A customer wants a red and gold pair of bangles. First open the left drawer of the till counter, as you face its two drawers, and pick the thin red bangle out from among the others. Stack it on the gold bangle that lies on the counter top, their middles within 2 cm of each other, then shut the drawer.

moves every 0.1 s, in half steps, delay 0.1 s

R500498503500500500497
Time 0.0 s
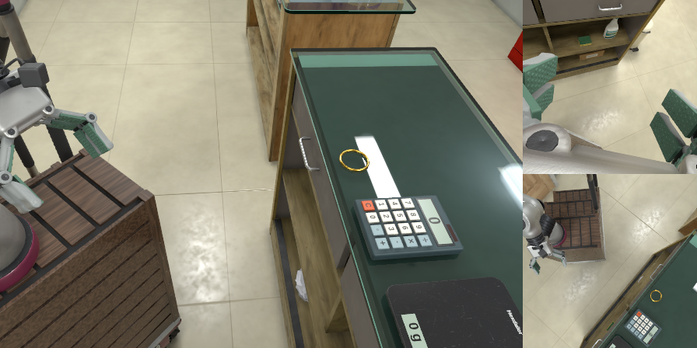C548 R441608340558574466456494411112

R508498514496496501500
R519496532491490502491
R533498554486482505500
R544500571481476506486
R552504583479472506500
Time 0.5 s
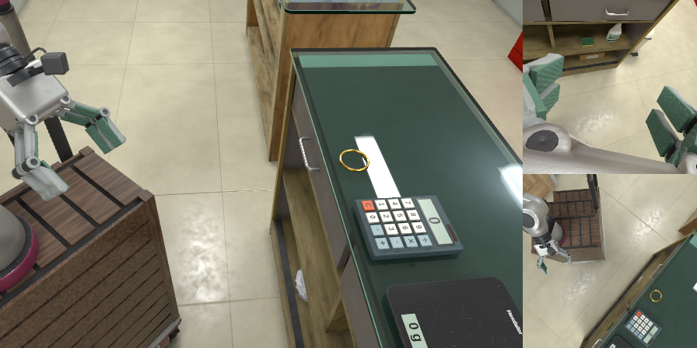C548 R448608349560572465466483407098

R554508589479470506493
R554512589477470508500
R555516586477468508495
R553520584477468508500
R552524583478468509494
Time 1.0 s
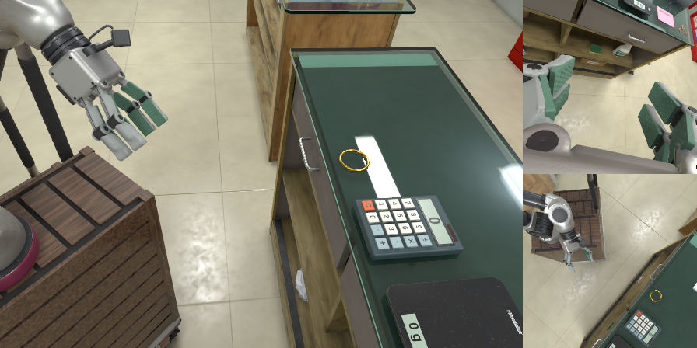C548 R462612371564569467493462408086

R552528583478470509500
R552530583479468506495
R550534581479468506500
R549538580477468508495
R549540580477468508500
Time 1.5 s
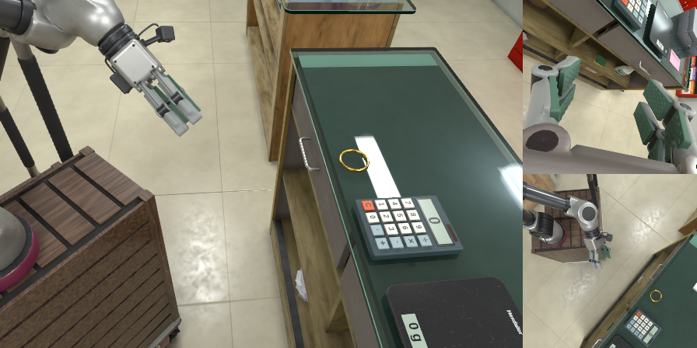C548 R474619390567568470518446418073

R549542577477468508496
R549546577479470506500
R549550577479470506496
R546552577477468508500
R545552575477468508495
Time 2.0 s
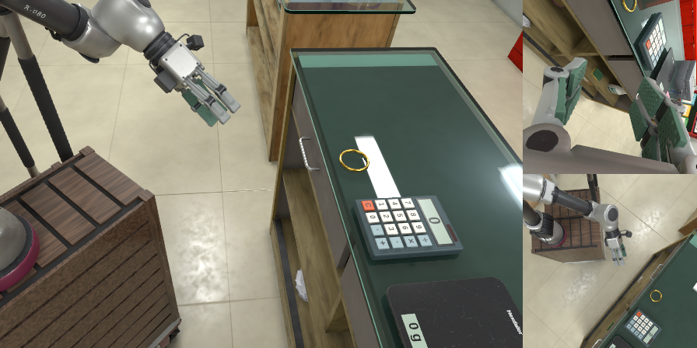C548 R488633412570567475544432441063

R547554574477468508500
R547558574477468508496
R547560571477468508500
R545562573480468508497
R545564573480470508500
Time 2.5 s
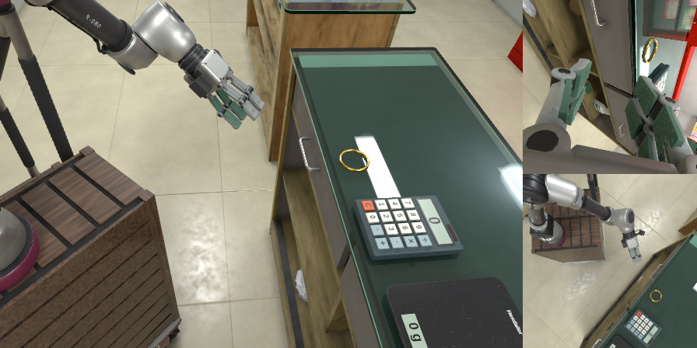C548 R501649431571567480561426471051

R544566571477470508496
R544566568477468508500
R543564567479468506500
R536552557483474505500
R527538544487480504500
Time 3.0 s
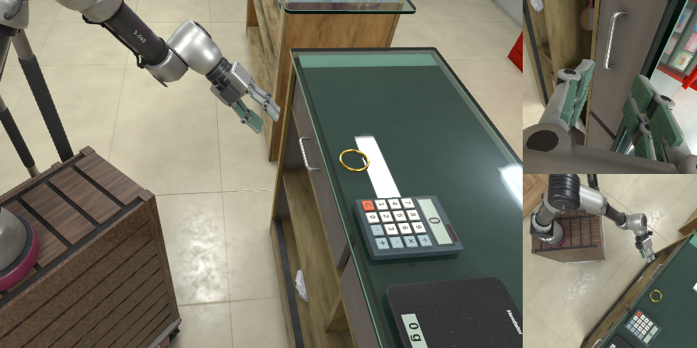C548 R511665447571569484569428500047

R515520525493488501500
R505506509
R500498500500498500500
hold
hold
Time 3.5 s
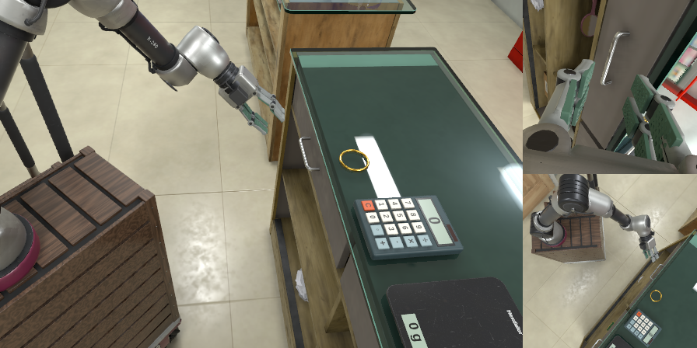C548 R514670452571569486570429509047

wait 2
R497494500
R497492500
hold
R496496498
hold
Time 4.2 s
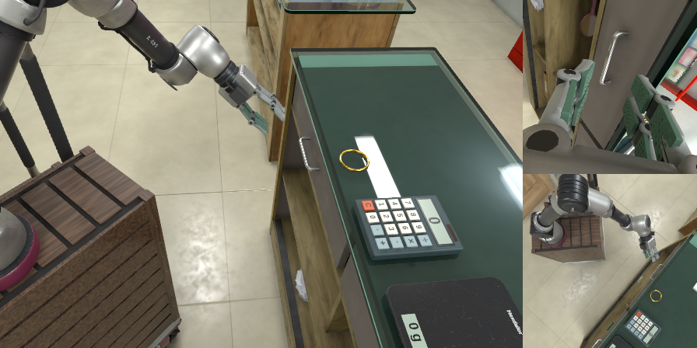C548 R514669451571569486570429509047

R497496500
R499498501500500500495
R509508498
R520522492500500500486
R539540489
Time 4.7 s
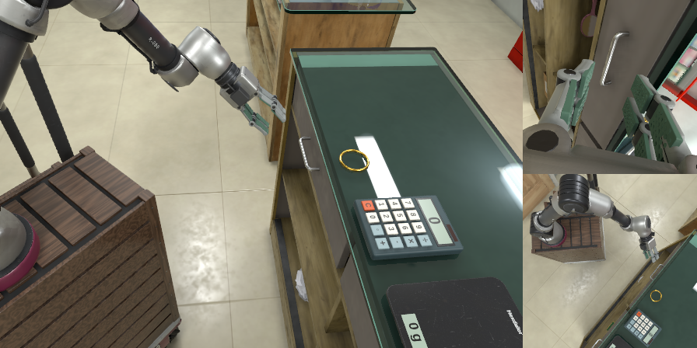C548 R516672451571569486570429509045

R553552487500500500483
R557560485
R556558484
R550550486
R544544489
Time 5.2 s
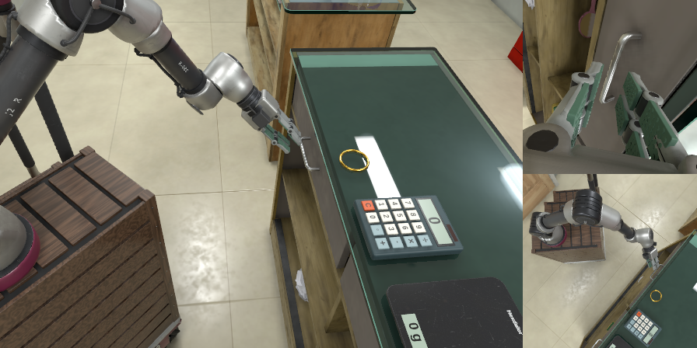C548 R531687448571569485571430509028

R536534492
R529526493
R517512495
hold
hold
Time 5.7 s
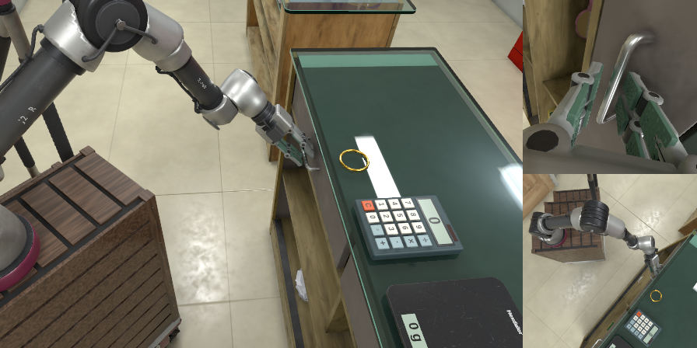C548 R537693446571569486571430509028

R496496501500500500472
hold
hold
hold
hold
hold
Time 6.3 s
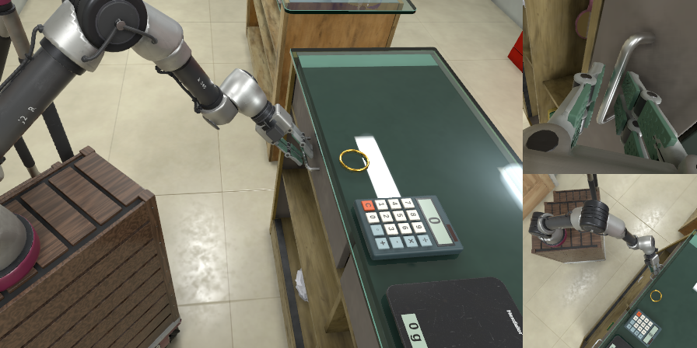C548 R537693446571569486570430509010

R497498500
hold
hold
R480498496
R461498496
R434498493
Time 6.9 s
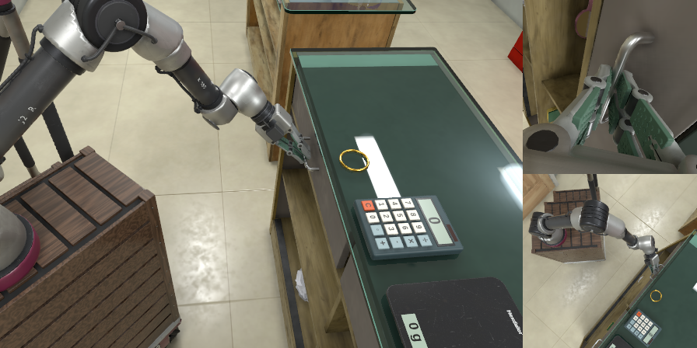C548 R535693446571569486570429509010

R417498490
R400498489
R393498487
R389498488
R387498487
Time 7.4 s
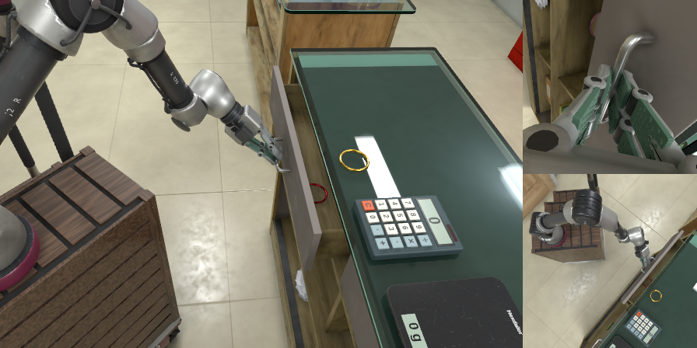C548 R512693443571568486570429509010

R387498487
R389498488
R389498488
R389498488
R397498492
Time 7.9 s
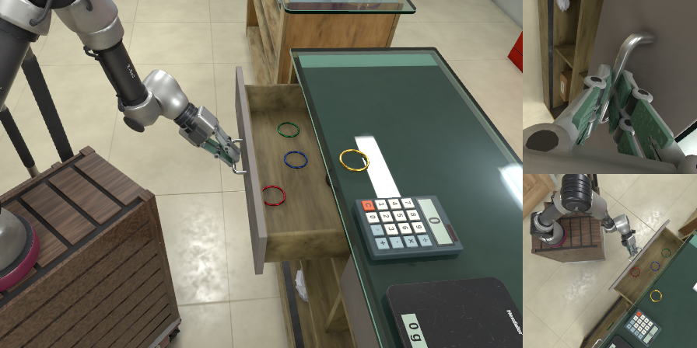C548 R484693439571569485570429509010

R411498492503500500500
R432498494
R451498497
R473498500
hold
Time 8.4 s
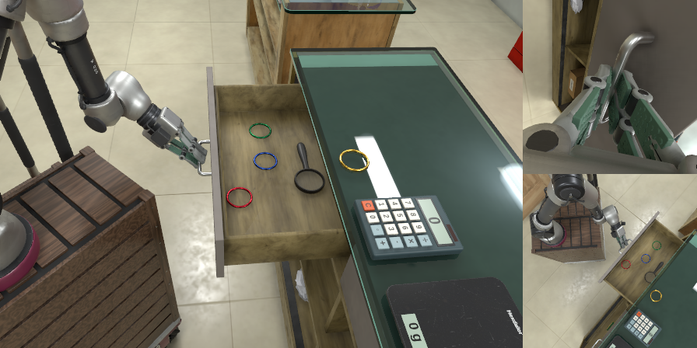C548 R466693437572568485570429509010

hold
R497498503503500503520
hold
hold
hold
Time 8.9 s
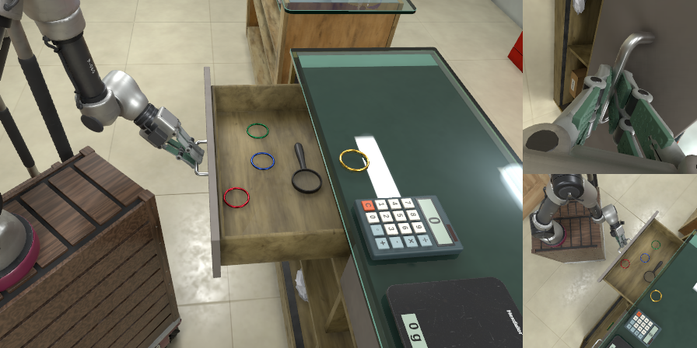C548 R466693437571569485570429510010

hold
hold
hold
R497498500
R494496500
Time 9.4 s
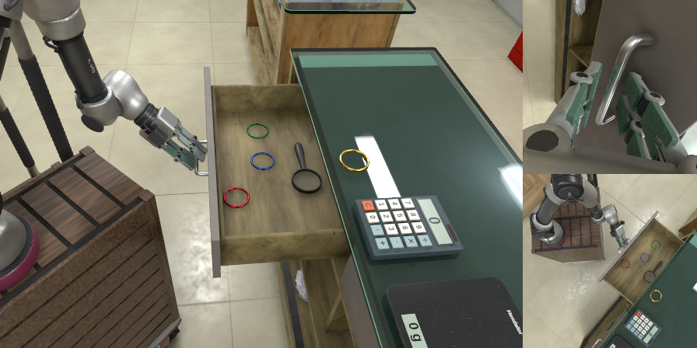C548 R466693437571569486571430509030

R483484502
R472466505500502500504
R467444503504510502500
R472426499510518505510
R485420492514526509500
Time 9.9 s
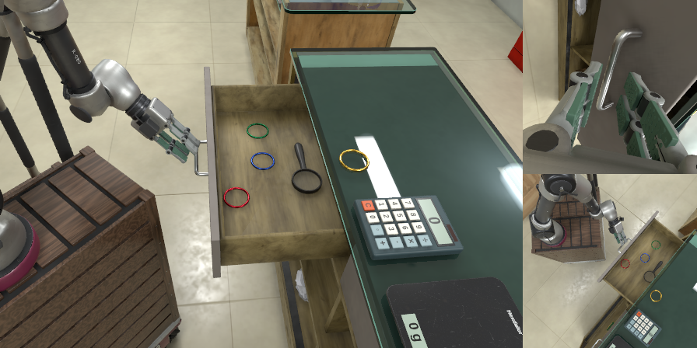C548 R460683438569571484572431502032

R498424489515530511513
R509432486516532512500
R515438484516532512506
R521444481515534511500
R528452480515534511506
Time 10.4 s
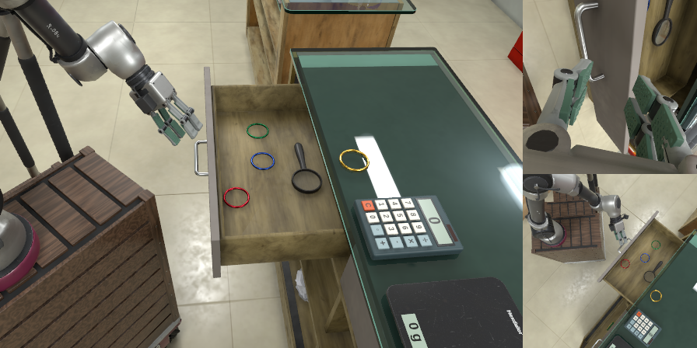C548 R463666434555580479575441472051

R535462479515532511500
R543470476515532511506
R549478474515532511500
R553486472515532511506
R558490471515532511500
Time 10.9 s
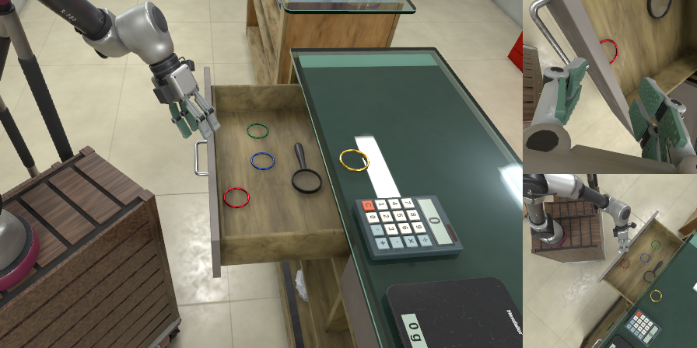C548 R473660428541588477570453446066

R561494471515532511505
R561500471515532511500
R558506474517532509504
R552516477517530509500
R545524481515530511503
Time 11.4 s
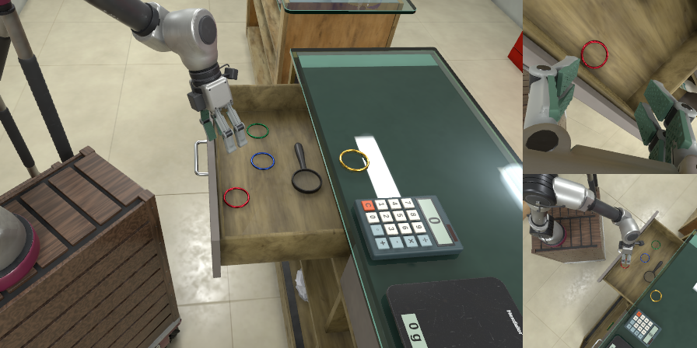C548 R490662421524595482553472420077

R536536483515530511500
R530546488515532511500
R520560492517532509500
R513570496517530509503
R507578499517530509500
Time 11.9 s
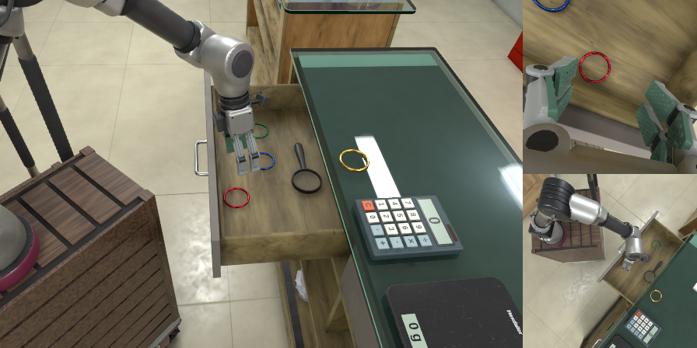C548 R498676418511599491530489405083

R506576500515530511500
R504564502514524509500
R501544501511516506500
R500522500
hold
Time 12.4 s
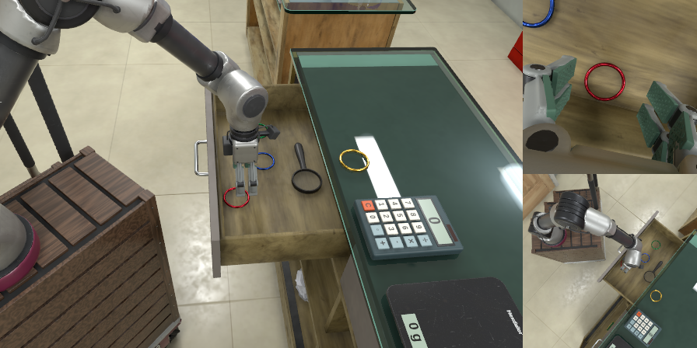C548 R499691419503600500512500401083

hold
R497496500500502500500
hold
R497496500
R497500500
R497516500500498500500
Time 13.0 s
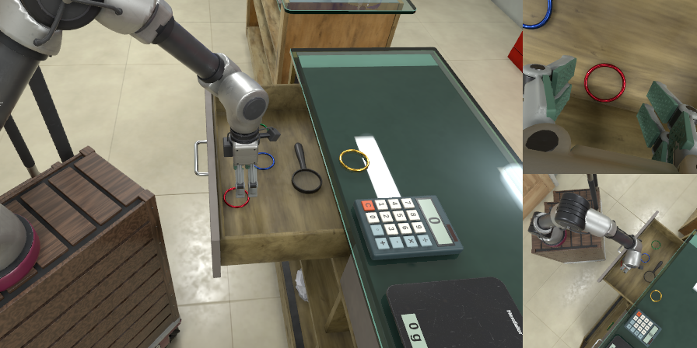C548 R499691418503600500511500401083

R496536501
R497556503
R497562503
R497554500
R497536500500498497500
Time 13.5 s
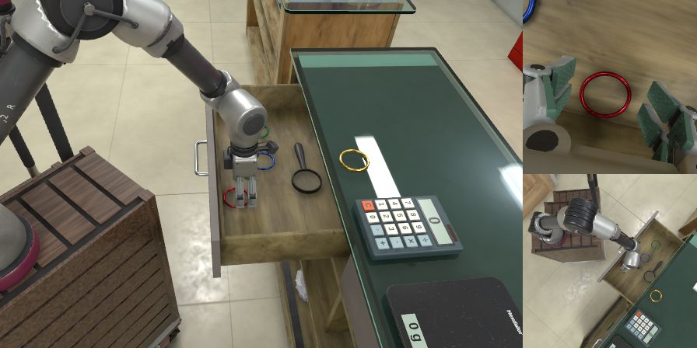C548 R499705419502600500512500401083

R499516499
hold
hold
R497496500500500500484
hold
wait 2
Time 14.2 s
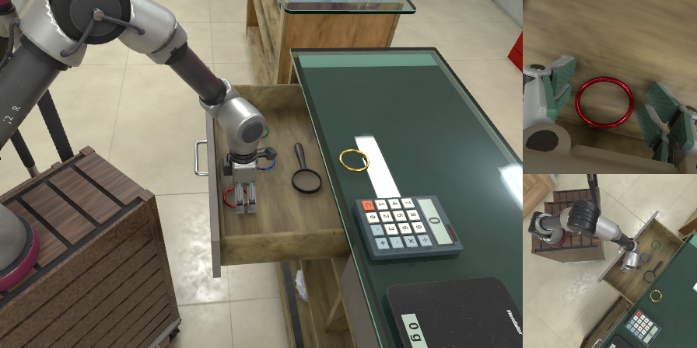C548 R499707419503600500513500401083

hold
hold
hold
hold
R499480499
R499456499500502497500
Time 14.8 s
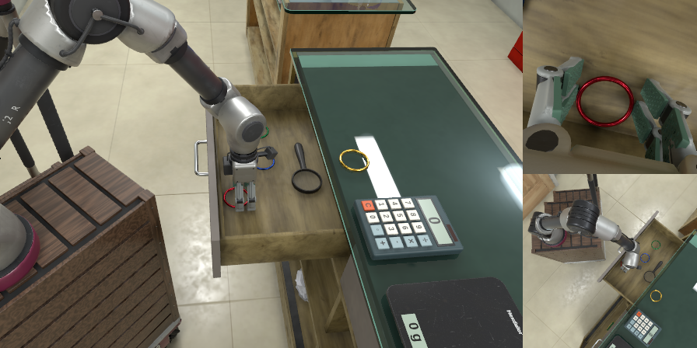C548 R499706419503600500513500401070

R503422500500504492500
R506400500499506487500
R508386500498508483500
R513386499498510480500
R526386498499510479500
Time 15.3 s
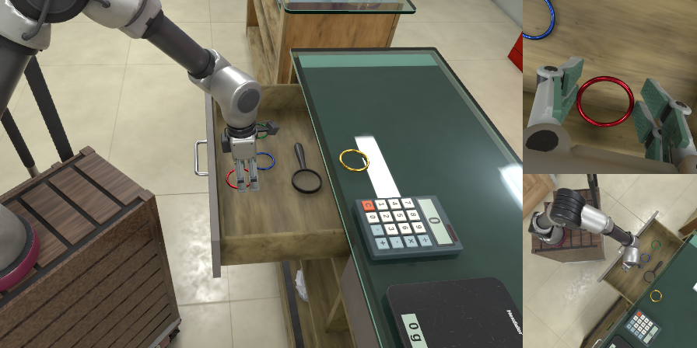C548 R502681419515599499507498400070

R534390496499510479500
R543392496498512477500
R551396496498512474500
R560400494498514472500
R570410493498514472500
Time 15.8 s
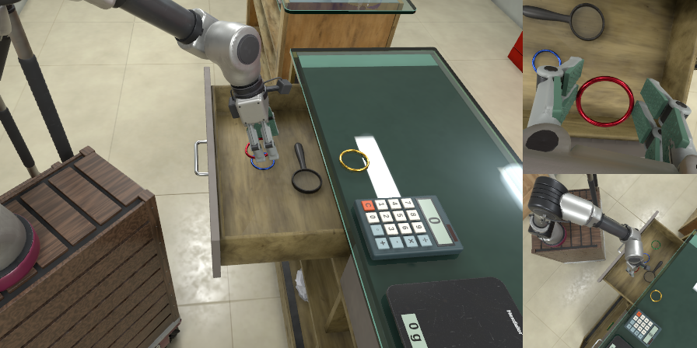C548 R512657418533594497497497400070

R584426494498514472500
R597448493498512472500
R606472492497512473500
R609492492498512474500
R608510493498510477500
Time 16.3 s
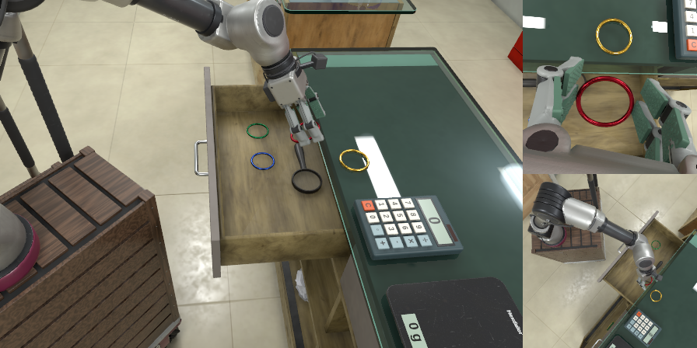C548 R539643416554583489483498401070

R601518494499508482500
R579516495499506484500
R555512495499504487500
R526504498
hold
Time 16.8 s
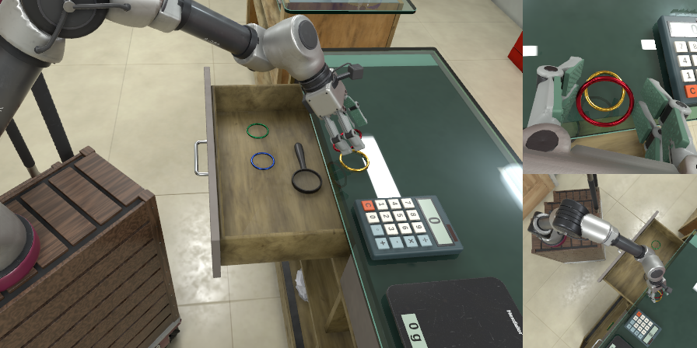C548 R558647415562577486478499402070

R499498499
hold
hold
hold
R506512495
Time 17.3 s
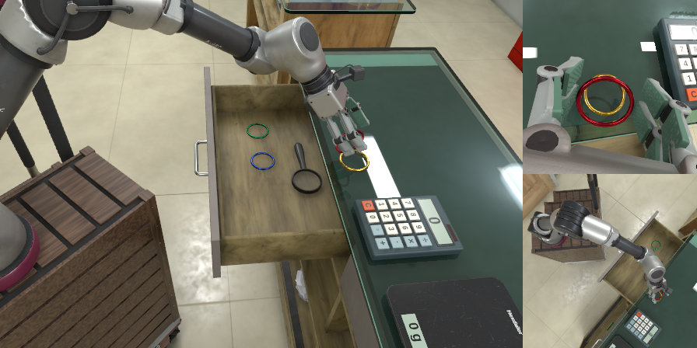C548 R558647415563577486478500402070

R514526492501498499500
R516530491
R510524493
R509520498
R509516498
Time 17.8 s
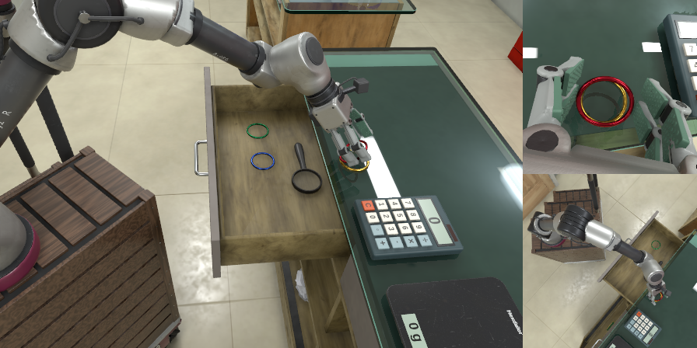C548 R562655413563577487479500402070

R506516497
R503514497500500500514
R500508500
hold
hold
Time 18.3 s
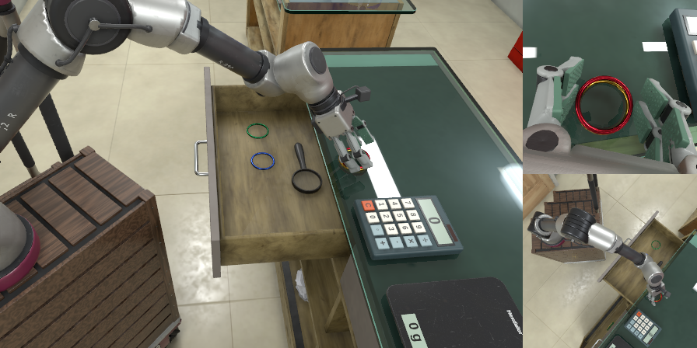C548 R563658413563577487479500402070

hold
hold
hold
hold
R489480500
R479460503
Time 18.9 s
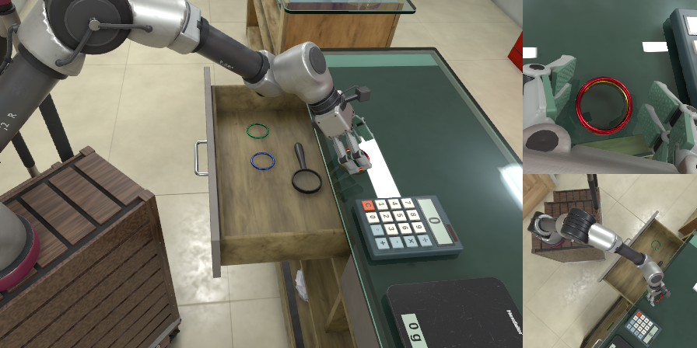C548 R563658413563577487479500402084

R461444511500500500497
R444446519500498500489
R424462532499496499500
R406486543500494497481
R399502550500492497500
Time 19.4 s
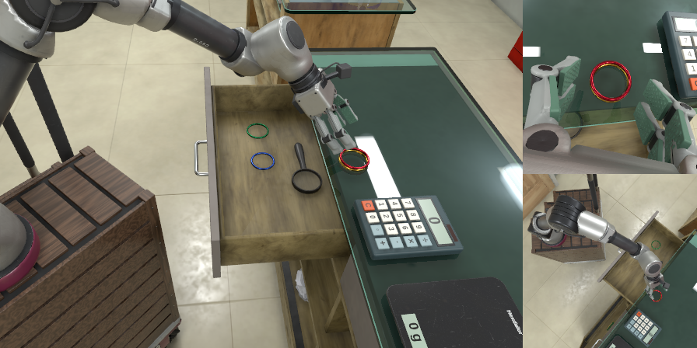C548 R550648418564576488481500402068

R395506548500492497491
R395508551500492497500
R395508551500492497491
R396508550500492497500
R396508550501490499491
